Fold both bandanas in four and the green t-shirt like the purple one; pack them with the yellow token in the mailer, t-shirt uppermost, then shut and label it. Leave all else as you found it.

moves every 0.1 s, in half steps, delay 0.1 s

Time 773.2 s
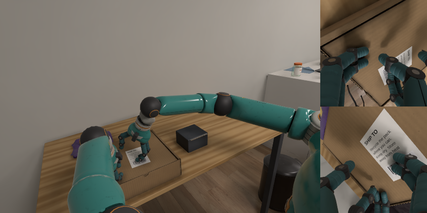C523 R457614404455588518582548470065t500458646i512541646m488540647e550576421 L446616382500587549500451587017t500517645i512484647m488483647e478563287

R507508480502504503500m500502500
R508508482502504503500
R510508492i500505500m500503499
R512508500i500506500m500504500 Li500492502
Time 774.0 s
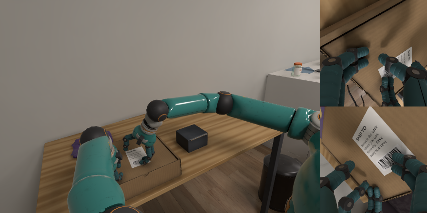C523 R462614401454586521580551468064t500458646i512539647m488540646e553576424 L446616382500587549500451587016t500517645i512484647m488484647e478563287

R505508513m500504501 Li500492503
R496508518
R492508523i500507501m500504501
R490508524 Lm500493502
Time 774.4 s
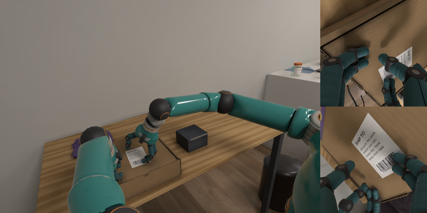C523 R463614403454586521580551468066t500458646i512542646m488541646e554577426 L446616382499587549500451587016t500517645i512484647m488484647e478563287

R489508525
R489508525i500504501
R489508525i500503500
R489508525i500502500m500501500
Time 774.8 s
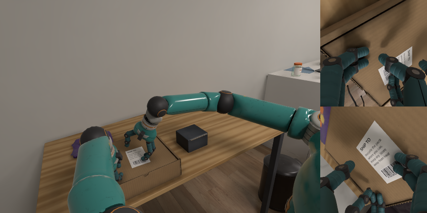C523 R461614407454587521580550468068t500458646i512544647m488543647e554577426 L446616382499587549500451587016t500517645i512484647m488484647e478563287

R489508525i500501500m500500501
R488506523i500500501m500499500
R489506522
R489506522i500500501
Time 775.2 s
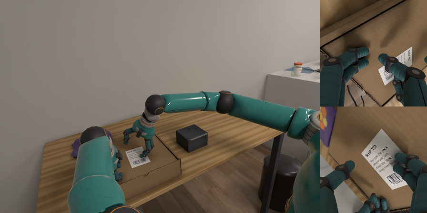C523 R460613411454587521580550468068t500458646i512544647m488542647e554577426 L446616382499587549500451587016t500517645i512484647m488484647e478563287

R489506522i500500501m500499500
R489506522i500500501
R489506522i500500499 Li500491502
R488506523i500501500
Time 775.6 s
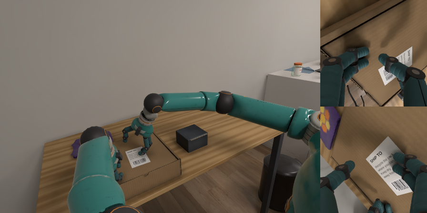C523 R458614415454586521580550468066t500458646i512541647m488541647e554577426 L446616382499587549500451587016t500517645i512484647m488484647e478563287

R489506522
R489506522i500501500 Li500491503
R489506522
R487506518
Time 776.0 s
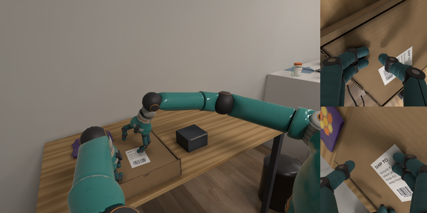C523 R456614420454586521580550468065t500458646i512541647m488540647e554577425 L446616382500587549500451587016t500517645i512484646m488484646e478563287

R484506509m500501500
R479506500
R478506494i500501500
R477506492
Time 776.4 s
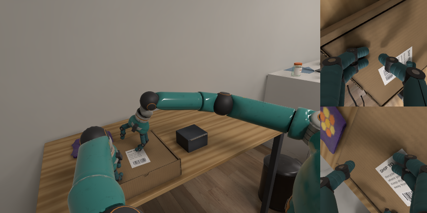C523 R454614422454586521580550468065t500458646i512541647m488540647e552577423 L446616382499587549500451587016t500517645i512484646m488484646e478563287

R476504490m500502500
R477504492
R477506492
R477506492 Lm500494503
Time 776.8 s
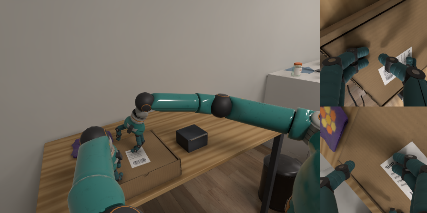C523 R449614420455587521580550468065t500458646i512541647m488540646e548577418 L446616382499587549500451587016t500517645i512484646m488484646e478563287

R477506492m500502500
R479506491
R488506486
R499506482
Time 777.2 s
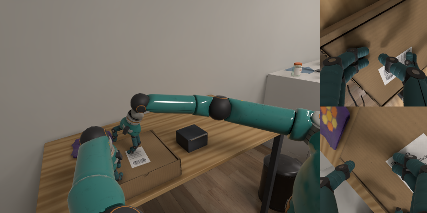C523 R446614418455587521580550468065t500458646i512541646m488540646e545576412 L446616382500587549500451587016t500517645i512484647m488484647e478563287

R505506481 Lm500493502
R508508482i500502500
R508508482m500503500
R505508481
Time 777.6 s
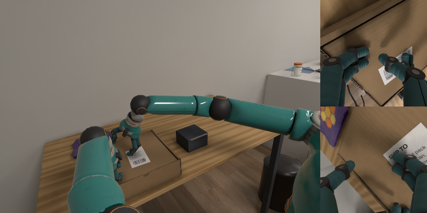C523 R446614414454586522580551468065t500458646i512540646m488540646e546577413 L446616382500587549500451587016t500517645i512484647m488484647e478563287

R504508479m500504501
R507508480i500503501
R507508480i500504501
R507508480m500505501
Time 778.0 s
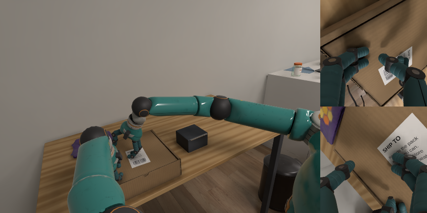C523 R448614410454586521580551468064t500458646i512539646m488539646e546577414 L446616382500587549500451587016t500517645i512484647m488484647e478563287

R507508480m500506501
R507508480i500505500
R507510480i500505500
R505510481i500505500m500507500 Lm500493501
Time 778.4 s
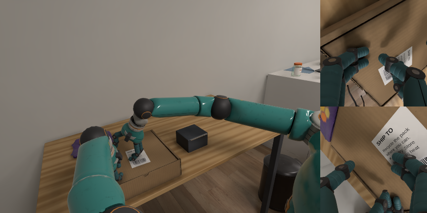C523 R450614406454586521580551468064t500458646i512540647m488539647e547577415 L446616382500587549500451587016t500517645i512484647m488484647e478563287

R507508480i500505500
R507508480m500508500
R507508480i500505500 Lm500494502
R507510480
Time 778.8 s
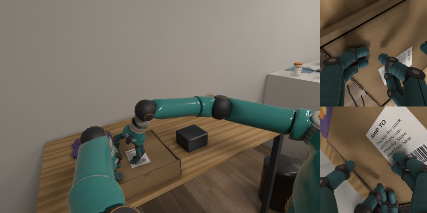C523 R452614402454586521580551468065t500458646i512541646m488540647e547577415 L446616382499587549500451587016t500517645i512484647m488483646e478563287

R507510480m500507500
R507508480
hold
hold
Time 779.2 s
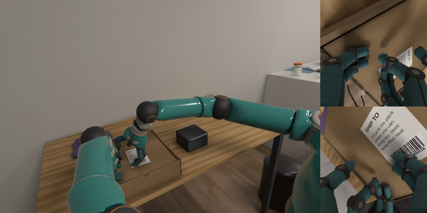C523 R453614398454586521580551468065t500458646i512541646m488540646e547577415 L446616382499587549500451587016t500517645i512484647m488484646e478563287

Ri500504501
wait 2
R499502498 Lm500495502
R499496498
R499488498i500503500
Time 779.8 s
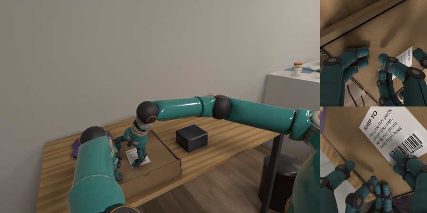C523 R454614398454586521580550468068t500458646i512543647m488543646e547577415 L446616382499587549500451587016t500517645i512484647m488484646e478563287

R497480499i500500499
R498476501i500497499m500496500
R499476503m500495500
R500480504i500498500m500495500
